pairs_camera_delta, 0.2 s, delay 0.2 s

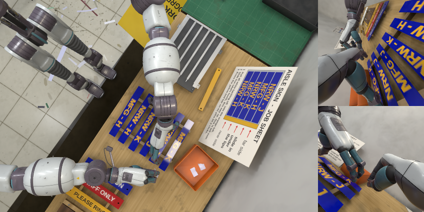R -19 299 931, 66 18 73, 73 10 -68, 0, tips 21 49 153, 25 66 155, 9 56 79. L 43 168 971, 43 36 83, 52 -85 9, 119, tips 26 36 137, 30 -153 137, 6 -154 138. Base. Camera 1041, 0 -8 -100

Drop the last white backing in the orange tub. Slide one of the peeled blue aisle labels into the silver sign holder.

R: position x=+90 y=-8 z=-19 rotation rx=+0.1 ry=-1.1 rz=+0.5 thumb thumb_x=+4 thumb_y=+24 thumb_z=-10 index index_x=+5 index_y=-25 index_z=-11 middle middle_x=+0 middle_y=+0 middle_z=+0 | L: position x=+39 y=-65 z=-45 rotation rx=-0.1 ry=-0.6 rz=+0.0 thumb thumb_x=-4 thumb_y=+2 thumb_z=-1 index index_x=+0 index_y=+0 index_z=-1 middle middle_x=+0 middle_y=+0 middle_z=+0 | base forward=+0 left=+0 turn_left=+0.0
